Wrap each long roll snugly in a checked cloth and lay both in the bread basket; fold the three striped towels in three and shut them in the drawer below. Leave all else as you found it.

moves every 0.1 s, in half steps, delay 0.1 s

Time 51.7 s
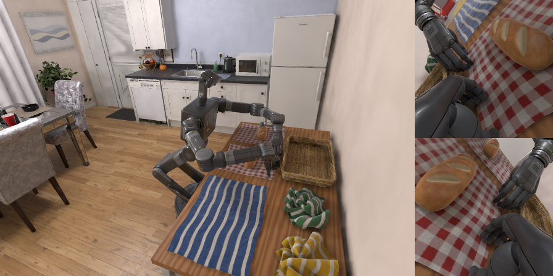C528 R576696509514599494539500592052t515514624i521580625m504580625r488581622l473583609e487658491 L595696554514599494538500592052t515486624i521420625m504419625r488419622l472417609e582658652

L499506503
R499504503499498503500 L499506503501500502500
hold
Li500499500
hold
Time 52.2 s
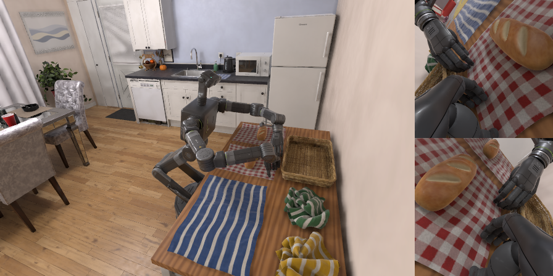C528 R576696509514599495538499592051t515514624i521580625m504580625r488581622l473583609e488658491 L595696553513599494538501592051t515486624i521420625m504419625r488419622l472417609e582659652

Rt500505500i501495500m500495500r500495500l500496500 Lt500495500i500505500m500505500r500505500l500505500
R500504504 L500504500
R501504506501500502500t500505500m500495500r500495500l500496500 L499504498m500505500r500505500l500505500
Rt500504500i500495500m500495500r500495500l500496500 Lt500496500i500505500m500505500r500506500l500505500
R500504504i500495500m500495500r500495500l500496500 L498504501501500502500t500496500i500505500m500505500r500506500l500505500
R501504506t500504500m500495500r500495500l500496500 L498504501t500496500m500505500r500506500l500505500
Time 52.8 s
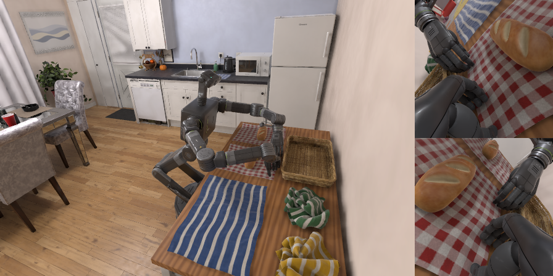C528 R577696510513599496538499592042t515518624i521577625m504573625r488574622l472577609e489658492 L594696553513599494538501592041t515481624i521424625m504426625r488427622l472425609e582659651

R501504506i500495500m500495500r500495500l500496500 L497504499t500496500i500505500m500505500r500506500l500505500
R500504504t500504500i500495500m500495500r500495500l500496500 Lt500495500i500505500m500505500r500506500l500505500
R500504504t500504500i500495500m500495500r500495500l500495500 L499504498t500495500i500505500m500505500r500506500l500505500
R500504504t500504500i500495500m500495500r500495500l500495500 L499504498500500500500t500494500i500505500m500505500r500506500l500505500
R500504504501500502500t500504500i500495500m500495500r500495500l500495500 L499504498t500494500i500505500m500505500r500506500l500505500
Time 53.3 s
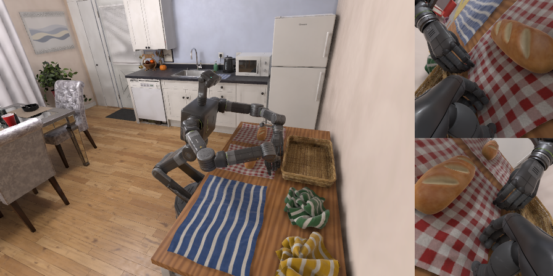C528 R577696511513599496538499592031t515523624i521572625m504566625r488566622l472571609e489658492 L594696552512599494538501592030t515477625i521429625m504434625r488436622l472432609e581659650

R502504504t500504500i500495500m500495500r500495500l500495500 L497504499t500494500i500506500m500505500r500506499l500505500
R502504504t500504500i501494500m500495500r500495500l500495500 L497504499500500500500t501494500i500506500m500505500r500506499l501505500
R501504506t500505500i501494500m500495500r500495500l500494500 Lt501494500i500506500m500505500r500506500l501505500
R501504506t500505500i500493500m500495500r500495500l500494500 L500506500t500494500i500507500m500505500l500505500
R500506504500500500500t500505500i500493499m500495500r500495500l500494500 L500506500501500502500t500494500i500508500m500505500r500505500l500505500
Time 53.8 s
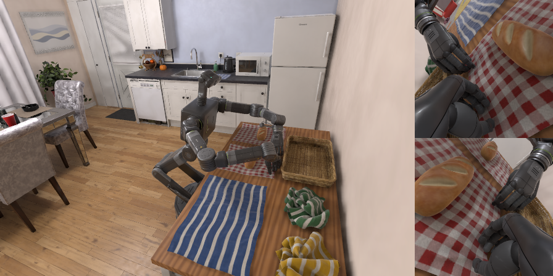C528 R578696512513599497538498592019t515528624i521567626m504558625r488559622l472562609e490659492 L593696551511599493538502592015t515468625i521435626m504442625r487445622l473440609e581659649

R500506504t500505500i500492499m500495500r500494500l500494500e500496500 L498506501t500494500i500508499m500505500r500506500l500505500
R500506504t500505500i500492499m500495500r500494500l501494500 L498506501t500494500i500510499m500505500r500506500l500505500
Rt500505500m500495500r500494500l501494500 L498506501t500494500i500510499m500506500l500505500
R501504508t500506500i500495500m500495500r500494500l500494500 L500506500500500500500t500493499i500508499m500506499l500505500
Rt500507500i500495500m500495500l500495500 L501506502t500493500i500508499m500505500
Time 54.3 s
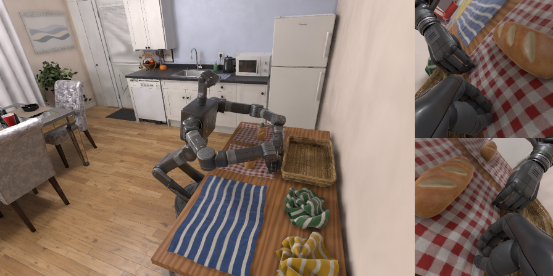C528 R578696512513599497539498592006t515533625i521557625m504550625r488550622l473553610e490658492 L593696549510599493538503592000t515460625i521445626m504450626r487453622l472448609e581659648

Rt501508499i500495500m500497500 Li500508498
Rt501509499i500495500 Lt500491497i500506498m500503499
Rt501509500i500495500 Lt502474489i498517493m501508495
Rt501508499i500495499 Lt505459478i497524488m502512492
Rt501508499 Lt507456474i498527486m502513492
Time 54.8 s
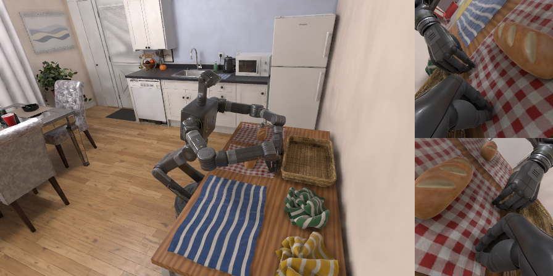C528 R578696513513599497538498592000t514539626i521551626m504547626r488547622l472549610e490658492 L593696549510599493538503592000t514456625i518448626m504453626r487453622l472451609e581659648

Rt503524492i499489496m500494497
Rt505539482i498482491m501490494
Rt507548472i497476487m502487492 Li496527486
Lm502512493
Rt508542474
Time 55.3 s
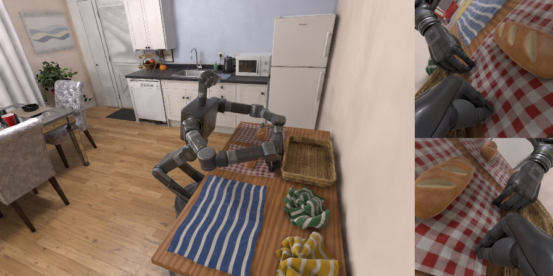C528 R578696513513599497538498592000t512547624i521548625m503547626r488547622l472549610e490658492 L593696549511599492538503592000t514451624i522448626m503453625r487453622l472451609e581659648

hold
Rt509540475
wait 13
R499494503 L498496505
R496484502 L496486506
R496476502500500500500 L496478506
R494472502 L496474506
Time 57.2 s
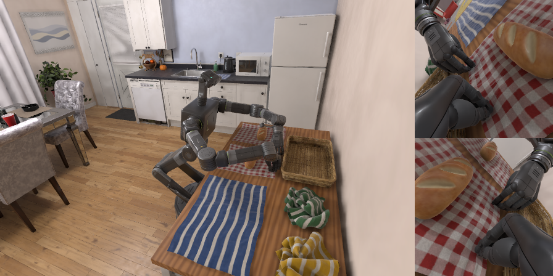C528 R578695513512599497538498592000t512548624i521548625m503548626r488547622l472549610e490657492 L593695550510599493538503592000t514451624i522448626m504453625r487453622l472451609e581658649

L498482505
hold
Rt503495500i500502500m501502499r500504500l500504500 Lt501506501i499501499m500496500r500496500l500496500
R499498503t502495500i501503501m501503500 Lt500507500i499501499
Rt501495500i501502501 Li500501500
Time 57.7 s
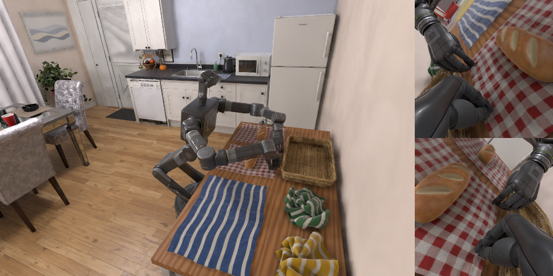C528 R578692513512599497538498592000t513545624i522550626m503549626r488548622l472551610e490656492 L593692550510599493538503592000t515453624i522447626m504452625r488451622l472449609e581657649

Rt501503498i500498500m500500499 Lt500496497i500506498m500499500
Rt500502499i500498499m499500500 Lm500501500
Lt500497499i499503499m500501500
Rt500503499i500498499m500499500
Li500502499
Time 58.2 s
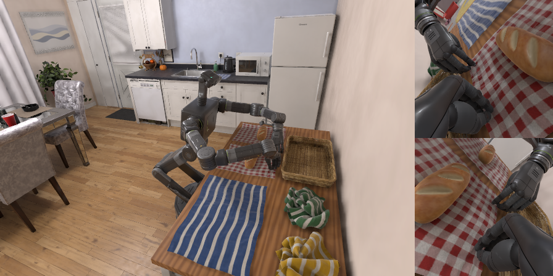C528 R577692513512599497538498592000t514543623i523551626m503550626r488551622l472553610e490656492 L593692550510599493538503592000t514456623i522448626m504450625r487449622l472447609e581657649

Lt499504501i501494502m500501499r500501499
Rm501499499 Lt499520503i501478503m501510485r502509491l503504497
Rt501503499 Lt498535503i496458501m502512465r503517472l508514485
Lt498543500i495459497m501505456r503512455l509518466
Lt501536497i494467495m501496467r501502458l503510460
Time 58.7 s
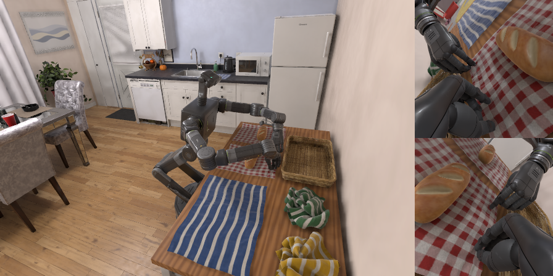C528 R577692513512599497538498592000t514544623i523551626m504550625r488551622l472553610e490656492 L593692550510599493538503592036t513488627i520411628m505462591r491466592l480462593e581657649

Li495483495r500495477l499500468
Ri499497499 Lt502511498r499497492
Lt501506498m500499498l500498495
Lt500503499r500498497l500499498
Lt500502500
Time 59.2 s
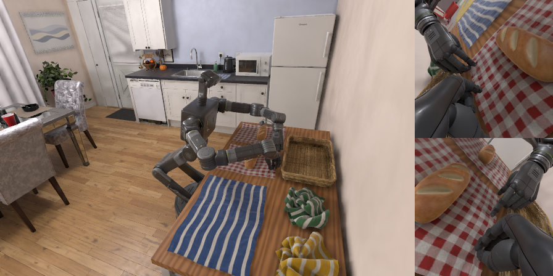C528 R577692513512599497538498592000t514544623i523551626m504550625r488551622l472553610e490656492 L593692550510599493538503592070t515511623i516397625m506456574r490461568l479461561e581657649

Rt500499500i500501500m500502500r500504500l499503501 Lt500490502i499506501
R499498503501500502500t500484502i501514503m500513502r499516502l497513502 L501498506t500484502i499511501
R502498504502500504500t500468501i500531501m499530501r500527501l499530501 L501498508501500502500t501488501i500511500
Rt500465500i500531500m500533500r500528500 L502498510t500492500
R501498506501500502500i498519498l503522497 L501498508503500501500i500500499
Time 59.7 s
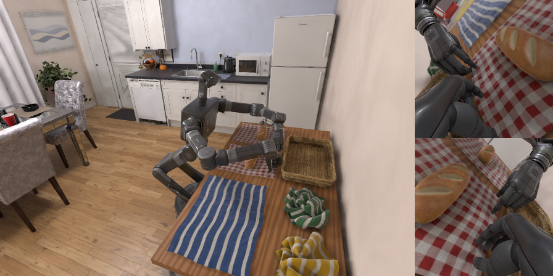C528 R578692513511599498538497592045t514517625i523577628m503577627r487575623l470579612e491656492 L593692551510599493538503592049t515497626i515410626m506456574r491460566l479461560e581658649

R500498504501500502500i499511498m501511499r500511498l502511497 L501498508t500497498i500502500
R500498504502500504500t501497500i498505499r500507499 L501498506t500495500i500513500m500500499r500500499l500500499
R500498504i499503499 L501498508t500499500i500502500m501500500r499500500
R501498506500500504500 L501498508501500502500t500492500i500506500r500500499
L501498508t500501500i500495500m500500501r500500501
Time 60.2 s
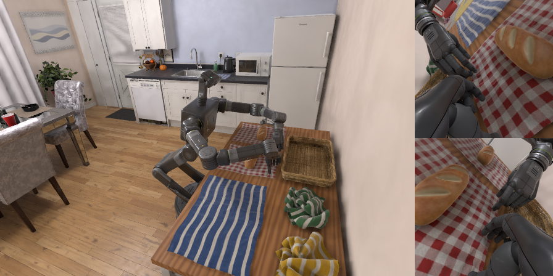C528 R578693514508600499538498592066t515506624i521587625m504588626r487588622l472590609e492656493 L594693552509599495538502592042t515493625i515416626m507456574r490460566l478461559e582657650

L501498508l501500500
R500498504501500502500 L501498508502500499500
R500498504502500504500 L501498508
R502498506502500504500 L501498508503500501500
L502500510
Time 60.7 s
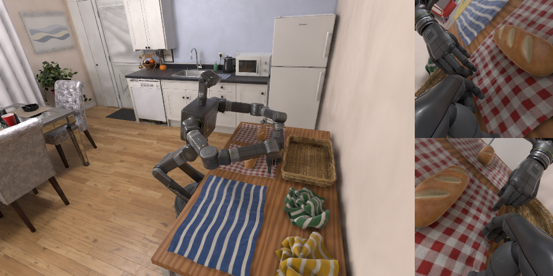C528 R578693515506600500538498592066t515506624i521587625m504588626r487588622l472590609e494656493 L594693554509600496538500592044t515494625i515413626m506456574r490460567l479461559e582657650

R500496504501500502500 L501498508e501494502
R499496503 L501498506
R499498503499500503500 Lr500500499
R499498503
hold
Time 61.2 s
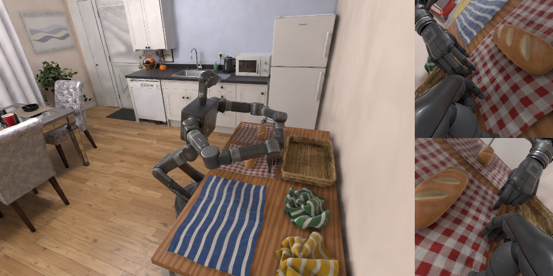C528 R578693515504600500539499592066t515506624i521587625m504588626r487588622l472590609e495656494 L595693554508600496538500592045t515494625i515413626m506456575r490460566l479461559e582657651

hold
R499504503 L499504503
R499510503 L499510503
R499514503503500501500 L498514501
R499514503 L498514501
R499514503501500502500 L498514501
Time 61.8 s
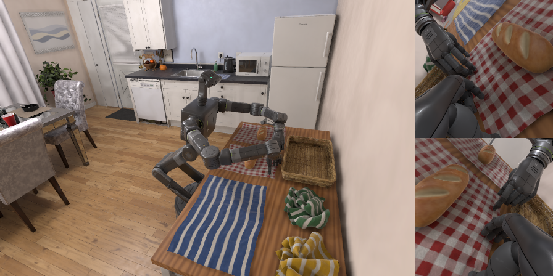C528 R578695515503600501539498592066t515506624i521587625m504588626r487588622l472590609e495657494 L595695554508600496538500592045t515494625i515413626m506456575r490460566l479461559e582658651

R499512503 L498512501
R499508503 L499506503
Lt500498500i500503500m500500499
Lt501493500i501507500m500500497r500500498l500500499
Rm500500499 Lt501489500i501511500r500500497l500500497
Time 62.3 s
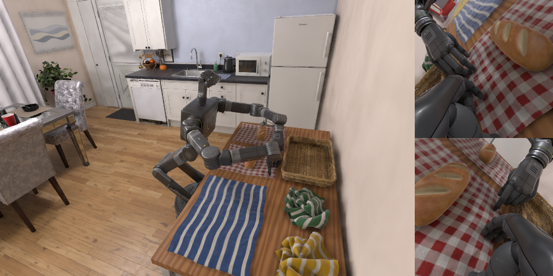C528 R578696515503600500539499592067t515506624i521587625m504587626r487588622l472590609e495658494 L595696554508600496538500592045t514495625i515413625m506456574r490460566l479461559e582659651

L501506502t501490500m500500497
Rt501500500 Lm500500497r500500497l501500497
Lm500500497r500500497
Lm500500497l500499498
Lt501497500i500503500r499499499
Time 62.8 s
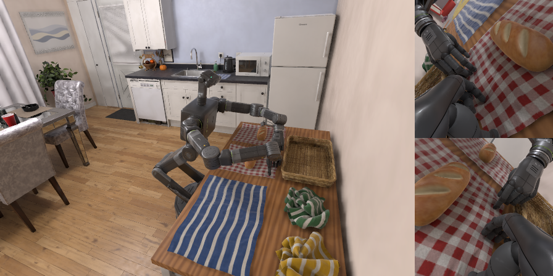C528 R578696515503600500539499592067t515506624i521587625m504587625r487588622l472590609e495658494 L595696554508600496538501592034t515487625i515420626m506456569r491460561l479461555e582659651

Rt501501501 Lt500498500m501500500l500499500
R498508501501500502500 L500508504496500502500m500500502r500499501l500500502
R499508503499500503500 L502510504494500502500i500502500m500500503r500500502
L502510504495500504500r500500502l500501502
R498508501498500501500 Lt501498500i500501500m500500502r500500502
Rt501501500m500501501 Ll500500501
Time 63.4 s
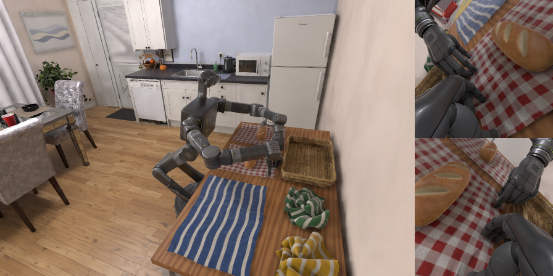C528 R579696515502600499539500592066t515505625i521587625m504587625r487588622l472590609e496657495 L595696554507600494538503592033t514487624i515422626m506456571r490459563l478460557e582660651

Lr500500501l501500501
Lt501497500m500500501r500500501
Rt500503499i500494500m500495500r500495500l500493500 Lt501493499i500505499
R499508503 Lt501487499i501511498m500500499r500500499l500500499
R499508503t500504500r500495500l500494500 Lt502480498i502516497m500500497r500500497l500500498
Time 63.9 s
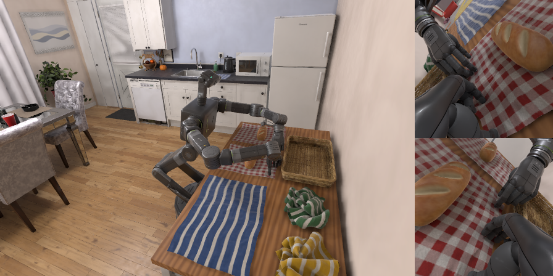C528 R579696515502600499538500592062t515508624i521585625m504585625r487585622l472584609e496658495 L595696554507600494538503592029t515486624i515428625m506456572r490459564l479461558e582660651

R499508503t500506500i500494500m500495500r500495500l500494500 L497510499496500502500t502480497i502514497
Rt500506500i500494500m500495500r500495500l500493500 L497510497t502482497i501510498m500500497r500500497l501499498
R499508503r500495500l500494500 L497510497t502487497i500508498m500500497r500500497l501499498
Rt500505500i500494500m500496500r500495500l500494500 L497508497t501490499m500500497l500499498
Rt500505500m500496500r500495500l500494500 Lt501493499i500505499m500500497r500499497l500500498
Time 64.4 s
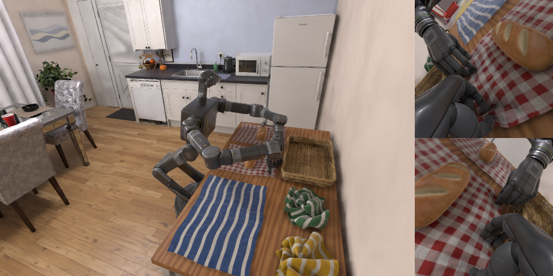C528 R579696516502600499539500592052t515513624i521582625m504579625r487577622l472575609e496658495 L595697554507600493538504592000t515464621i517445621m506456567r490459559l479460554e582660652

R498508501t500505500m500496500r500495500l500494500 Lt501494499i501504499m500500497l500500498
R499508503t500505500i500495500m500496500r500494500l500495500 L497504499498500501500t501494499i501505499r500499498l500499498
Rt500505500m500496500r500494500l500495500 Lt501494499m500499498r499499498
R499508503i500495500m500496500r500494500l500495500 L497504497i500505499l500499499
Rt500505500m500496500r500494500l500495500 L497506497498502501500t501493498i501507498m500499499r499499499
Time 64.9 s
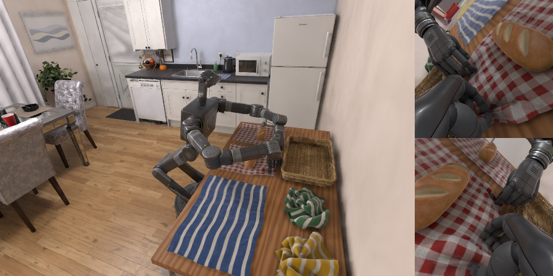C528 R579696517502600499539500592043t515518624i521579625m504572625r487568622l473566609e496658495 L595697553506600492538505592000t515461621i517447622m506455563r490458556l478458551e582661652

Ri500495500m500496500r500494500l500495500 Lt501492498i501507498r500499499
R498508501t500505500m500496500r500494500l500496500 L497506499498500501500i501507498
R499510503t501505500m500496500r500494500l500496500 Lt501491498i501508498
Rt501505500i500496500m500496500r500494500l500496500 Lt501490497i501508497
R499508503t500505500i500496500m500496500r500494500l500496500 L497508499t501489497i501509497
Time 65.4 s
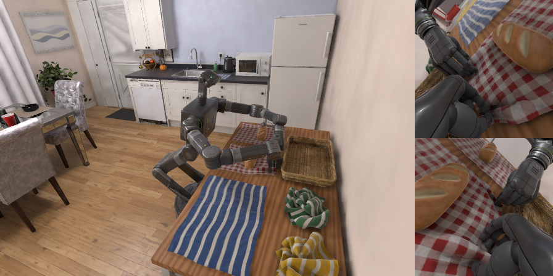C528 R579696517502600499539500592034t515522624i521576625m504566625r487559622l473560609e496658495 L594697553506599491538506592000t515462622i517448623m507455562r490457556l478458551e582661651

Rt500506500i500496500m500496500r500494500l500496500
R501510502t500506500i500496500m500496500r500494500l500496500 L497508497
Rt501506500i500496500m500496500r500494499l499496500 L498508496498500501500t502488496i502510496
R501510502t501507500i500496500m500496500r500494499l499496500
R499510503t500507499i500496500m500496500r500495500l500495500 L499508498
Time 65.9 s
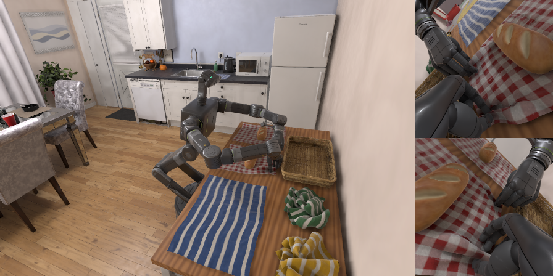C528 R579696518502600498539501592024t515526625i521572625m504560625r487550621l472553609e497657495 L594697552506599491538506592000t515462623i517448623m507455563r490457556l478458551e581661651

R500510504t500508499i500496500m500496500l500496500
Rt500508499i501496500m500496500l500497500 L497508499
R500510504t500506500i501496500m500496500
Rt500505500i500496500m500496500
Rt500505500i500496500m500496500
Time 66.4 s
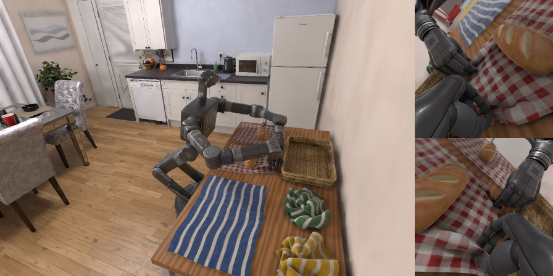C528 R580696518502600499539501592011t514534625i521566625m504554625r487547622l472549609e497658495 L594697552506599491538506592000t515462623i517448623m507455563r490457556l478458551e581661651

Rt501506500i500496500m500496500
Rt501507499i500496500m500495500
Rt501508499i500496500m500495500
Rt501508499i500496500
Rt501508499i500495500
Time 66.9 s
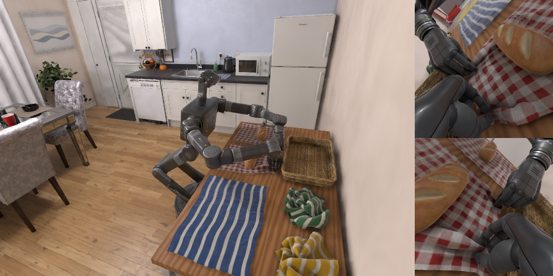C528 R580696518502600498539501592002t514537625i521560625m504548626r487547622l472549609e497657495 L594697552506599491538506592000t515462623i517448623m507455563r490457556l478458551e581661651

Rt501509499i500495500
Rt501505499i500495500
Ri500495500
Ri500495500
R497506503i500495500 L498502501
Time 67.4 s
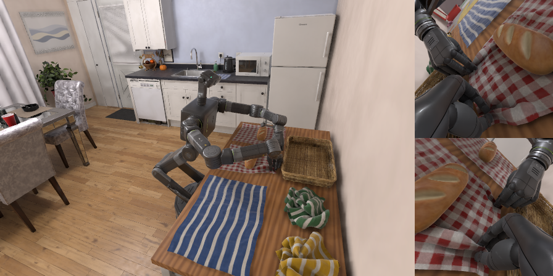C528 R580696518502600498539501592000t515538626i521553626m504549626r487547622l472549609e497657495 L594697552506599491538506592000t515462623i517448623m507455563r490457556l478458551e581661651

R495496504502500499500i500494499 L496494502
R493482505501500497500t501507498i500498499e489488494 L493480503499500498500
R489466505499500494500t501514496i499495498m500496498 L487464505
R483456507497500493500t502521493i499492497m500494497 L484454509500500496500
R482456510499500492500t502524491i499491496m501493496 L481454510500500496500e502470506
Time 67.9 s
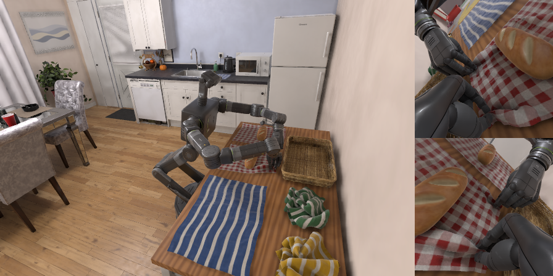C528 R578691519505600497539500592000t515538626i521550625m504548626r487547622l472549609e494655493 L592691552508599491538506592000t515462623i517448623m507455563r490457556l478458551e582658652

R482458508499500492500 L482458510500500496500
R480460509497500493500 L481462510500500496500
R476464510497500493500 L479466511500500496500
R475466513497500493500 L475466513500500496500
R472466512498500494500 L473468514
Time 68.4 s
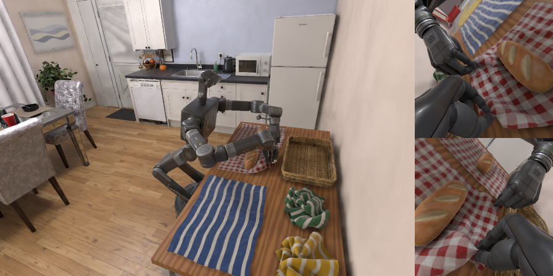C528 R573682520512599495539500592000t515539626i521550625m505549626r487547622l472549609e487652491 L587682555512599491538504592000t515462623i517448623m507455563r490457556l478458551e583652655

R469470513498500496500 L470468515498500496500
R469474513498500496500 L470474515
R469478513498500496500 L470478515499500498500
R472482512498500496500 L473482514499500498500
R476486510 L477486512
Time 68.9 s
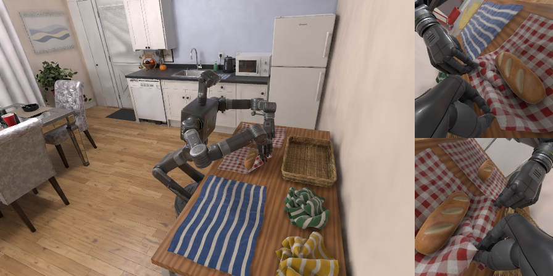C528 R566676523515599494539500592000t515539626i521550625m505549626r487547622l472549609e480651489 L580676558514599491538503592000t515462623i517448623m507455563r490457556l478458551e584649658

R484490509 L484490509
hold
hold
hold
hold
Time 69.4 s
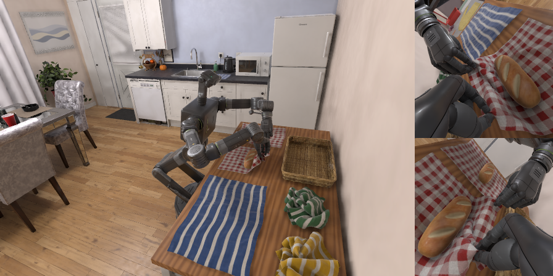C528 R564675524516599494539500592000t515539626i521550625m505549626r487547622l472549609e479650489 L579675558514599490538503592000t515462623i517448623m507455563r490457556l478458551e584649659

R489494505498500496500 L490496507499500498500e501492506
R478492509 L479492511498500496500
R467490514498500494500 L468490516498500494500
R461490516498500494500 L460490519497500493500
R460494517497500493500 L461494521497500493500
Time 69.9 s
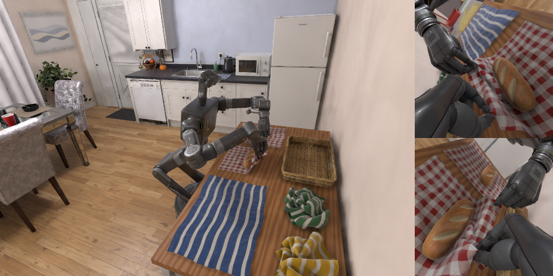C528 R559674525519598492539500592000t515539626i521550625m505549626r487547622l472549609e473650487 L573674560518598489539503592000t515462623i517448623m507455563r490457556l478458551e584647662

R458498518497500493500 L458498520497500493500
R458504520497500493500 L460504519498500494500
R458508520498500494500 L458510520498500494500
R460514519498500494500 L460514519497500493500
R462518518497500493500 L460518517497500493500
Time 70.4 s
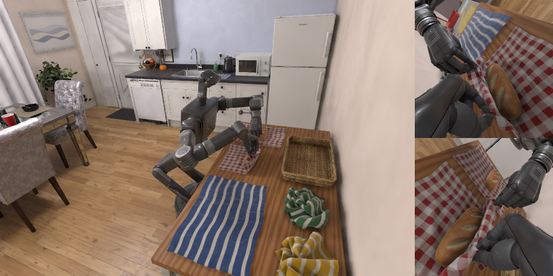C528 R549675529525596490539500592000t515539626i521550625m505549626r487547622l472549609e462651487 L564675565524596487539503592000t515462623i517448623m507455563r490457556l478458551e584647665

R464520518497500493500 L464520518497500493500e502500510
R468522516498500494500e455498502 L468524516498500494500e501502508
R471524514498500494500 L473524514498500494500
R477524512498498494500 L477524512498500494500
R480522509498498496500 L481522510
